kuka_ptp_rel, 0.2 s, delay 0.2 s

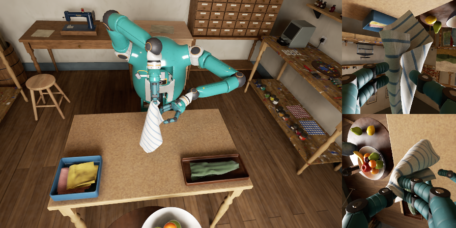R joints 149 38 -124 75 -47 63 49, 557 -38 412, 43 3 -90, -90 2 -43, 0, tips 0 -5 143, 12 6 145, -12 7 145. L joints 74 63 -70 124 10 -28 -14, 509 4 254, 63 -74 -23, 76 65 0, 31, tips 0 24 145, 12 -23 146, -12 -23 146. Torso joints 483. Base. Camera 1248 -50 1000, -72 9 -69, 6 100 7

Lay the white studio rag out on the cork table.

L: PTP_REL {A1 0.08, A2 -0.43, A3 -0.06, A4 -0.36, A5 -0.02, A6 -0.07, A7 -0.07}
L: GRIP(28.1)
L: SET_thumb({thumb_x 0.0, thumb_y -0.4, thumb_z 0.0})
L: SET_index({index_x 0.0, index_y -0.6, index_z 0.0})
L: SET_middle({middle_x 0.0, middle_y 0.3, middle_z 0.0})
